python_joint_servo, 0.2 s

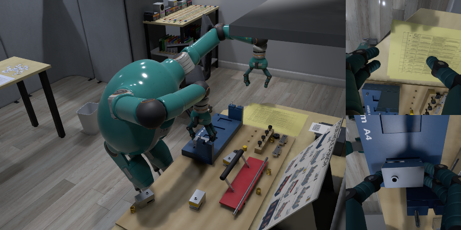R joints 132 62 -87 129 107 -79 92, 367 -85 85, 0 -1 -100, 100 2 0, 56, tips 0 -37 145, 12 36 147, -12 36 147. L joints 141 108 -102 112 -72 93 36, 427 404 145, 0 -1 -100, 100 7 0, 75, tips 0 46 145, 12 -46 146, -12 -46 146. Torso joints 373. Base. Camera 886 -1003 852, -50 70 -52, 84 54 -7
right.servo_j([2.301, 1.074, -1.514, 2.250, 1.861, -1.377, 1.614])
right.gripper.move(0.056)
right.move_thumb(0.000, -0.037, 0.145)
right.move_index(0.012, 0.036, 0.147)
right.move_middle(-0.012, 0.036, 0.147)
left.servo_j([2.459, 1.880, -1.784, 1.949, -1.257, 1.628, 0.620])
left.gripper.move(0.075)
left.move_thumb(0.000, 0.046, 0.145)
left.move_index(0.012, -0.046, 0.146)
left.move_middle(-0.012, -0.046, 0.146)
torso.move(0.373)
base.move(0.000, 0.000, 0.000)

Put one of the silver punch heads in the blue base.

right.servo_j([2.292, 1.071, -1.520, 2.256, 1.848, -1.370, 1.632])
right.gripper.move(0.041)
right.move_thumb(0.000, -0.011, 0.139)
right.move_index(0.012, 0.015, 0.143)
right.move_middle(-0.012, 0.015, 0.143)
